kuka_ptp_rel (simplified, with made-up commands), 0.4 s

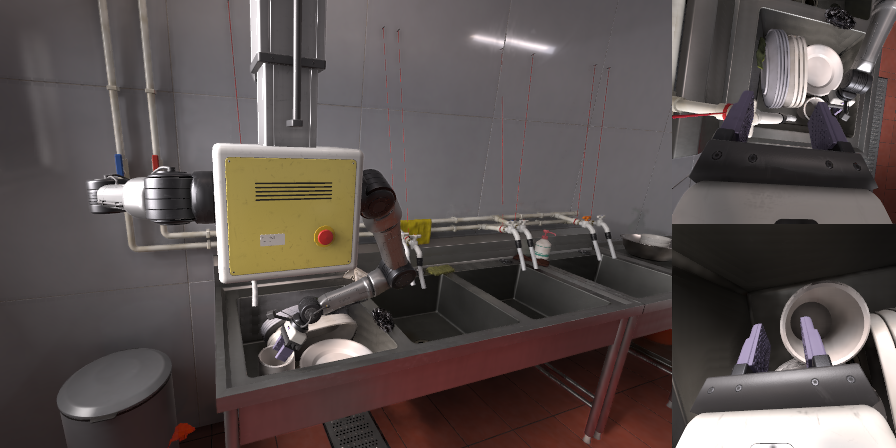R joints 26 35 -94 107 -149 37 -9, 221 -28 205, -1 57 -82, 100 1 0, 40. L joints 81 37 -87 108 -80 50 -25, 491 17 588, 0 -68 -73, -100 0 0, 68. Torso joints 461. Base. Camera -720 147 900, 91 -34 -25, -34 -94 4

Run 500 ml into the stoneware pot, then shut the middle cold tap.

R: PTP_REL {A1 -0.66, A2 -1.10, A3 -0.14, A4 -2.49, A5 -0.04, A6 -1.37, A7 -0.67}
L: PTP_REL {A1 0.00, A2 0.08, A3 -0.01, A4 0.09, A5 -0.01, A6 0.01, A7 0.02}
